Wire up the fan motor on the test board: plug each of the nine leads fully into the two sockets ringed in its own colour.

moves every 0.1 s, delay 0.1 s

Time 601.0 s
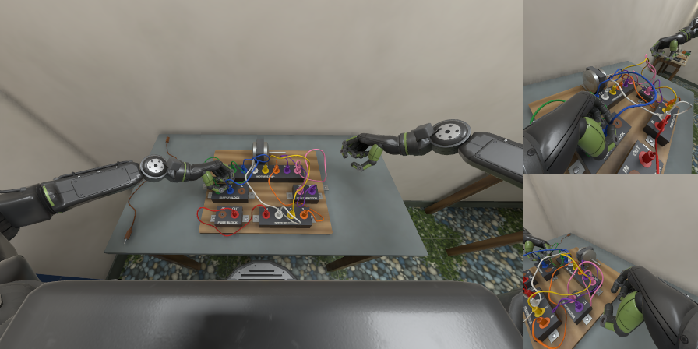C556 R561607335446581475458500591011t517528606i517566608m506544574r490541566l479539560e628551258 L470626323565567463450500414000t517463607i519447609m506456574r490460566l478461559e374570272 E500556

L499499499t501493496i502507495m500500499r500500499
Lt502483489i504517488m500500497r500500497l501500498
Lt504476481i506524480
Lt504475480i505525478m500500497r500500497l501500497
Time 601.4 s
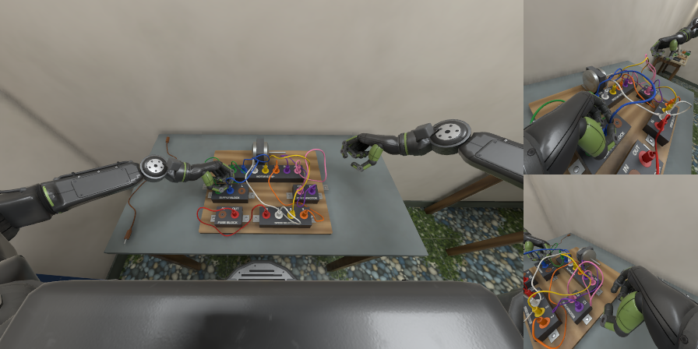C556 R561607335446581475458500591011t517528606i517566608m506544574r490541566l479539560e628551258 L469626323564567462450500414000t518461606i520448608m506456572r490460565l479461558e374570272 E500556

Li506524480m500500497r500500497
Lt503479485i505521484m500500497r500500497l501500497
Lt502483489i504517488m500500497r500500497
L499500500t501487492i503514491m500500497r500500497l500500498
L499502500t501488493i502513492m500500497l500500498
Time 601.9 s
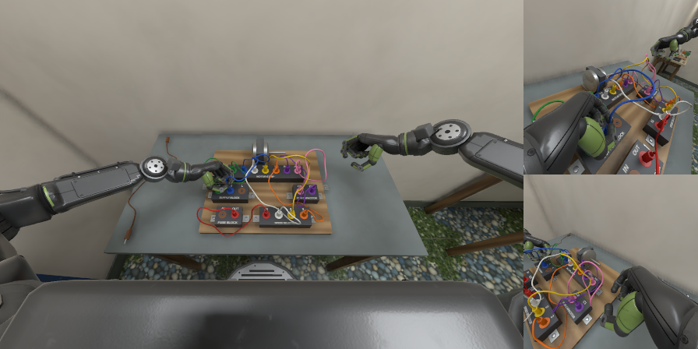C556 R561607335446581475458500591011t517528606i517566608m506544574r490541566l479539560e628551258 L469626323565567462450500414000t518461606i519448608m506456568r490461562l479461555e374570272 E500556

L499504500t501488494i502512493m500500497r500500497l500500498
L499505500t501491496i502509495m500500497l500499498
L499507499t500494498i500506497m500499499r500499498l500499499
L499508499t500496498i501505498m500500502r500498500l500499501
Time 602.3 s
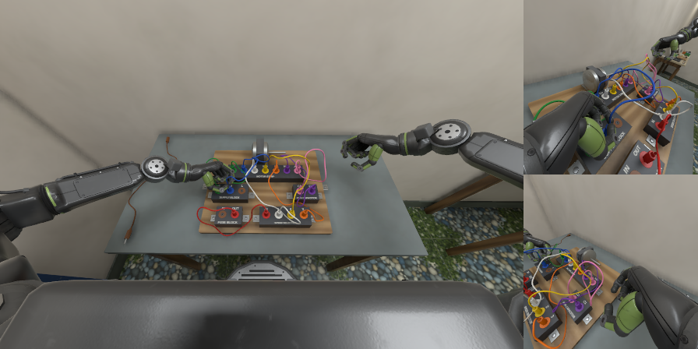C556 R561607336446581476458500591011t517528606i517566608m506544574r490541566l479539560e628551258 L470627324565567463450501413000t518462606i519448607m506456565r490461561l479461553e374571272 E500556

L498509499m500500504l500500503
L498510498m500501505r500498502
L498512498l500500502
L498513498t500494499i500505498
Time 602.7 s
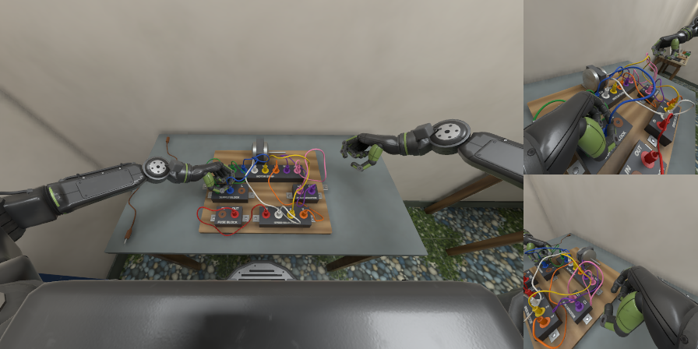C556 R561607336446581476458500591011t517528606i517566608m506544574r490541566l479539560e628551259 L470628324565567463450501413000t518463605i520449607m506456568r490459561l479460555e374572273 E500556

L497515498i500506498
L497517498t500493498
L499500501500500500500
Lt499492498i501507498
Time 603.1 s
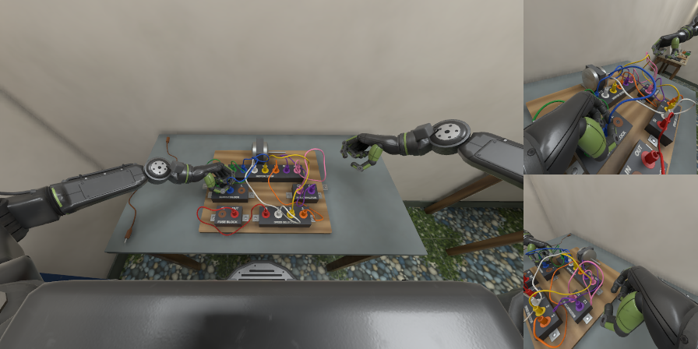C556 R561607336446581476458500591011t517528606i517566608m506544574r490541566l479539560e627551259 L470629325565567464450502414000t520463604i520449606m507457569r490459562l478460556e375573273 E500556

hold
Lt500490496i502508495r499500499
L499502499i502509495m500500499
Lt499489496
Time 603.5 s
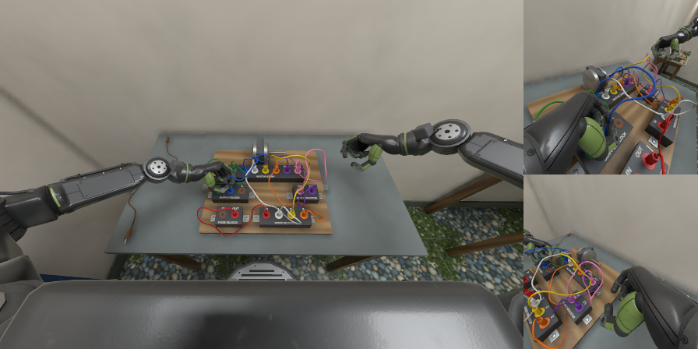C556 R561607336446581475458500591011t517528606i517566608m506544574r490541566l479539560e628551258 L470628324565567464450502414000t519463605i519449607m507457569r490459562l478460556e375572273 E500556

Li502510494r500500499l501500499
L499499500500500500500t500488495
Li502511493
Lt500487494i502512492
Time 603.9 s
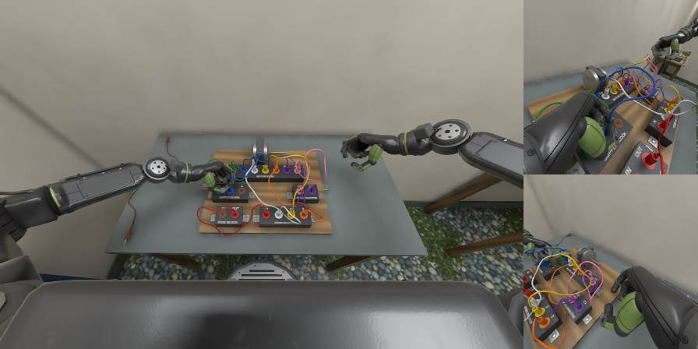C556 R561606336446581476458500591011t517528606i517566608m506544574r490541566l479539560e628551258 L470628324565567464450502414000t519462605i519449607m507457569r490459561l479460555e375572272 E500556

Lt500487493m500499499
L500499499t500486493i502513491r500500499
Ll500500499
Lt500485492i502514490m500500499
Li503514490r500499499
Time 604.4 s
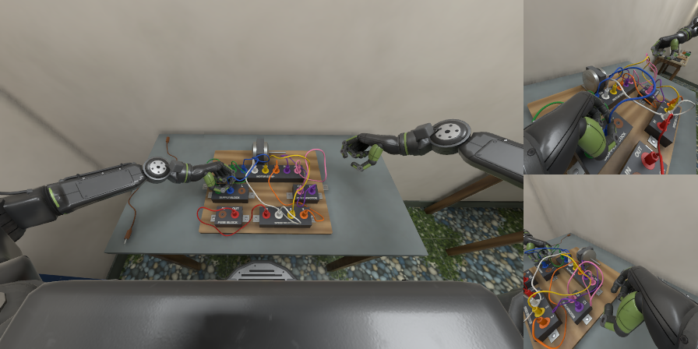C556 R561607336446581475458500591011t517528606i517566608m506544574r490541566l479539560e628551258 L470628324565567464450502414000t519462605i520449607m507456568r490459560l479460554e375572272 E500556

Lt501484491i503515489
L500499499
Lt501483491i504516489m500500499r500500499
Lt501483490l500499499
Lt501482490i504517488
Lt501483490i504516489
Lt500491495i502507494m500500502r500500502l500500502
Lt499503500i500494499m500501505r500500504l501501504
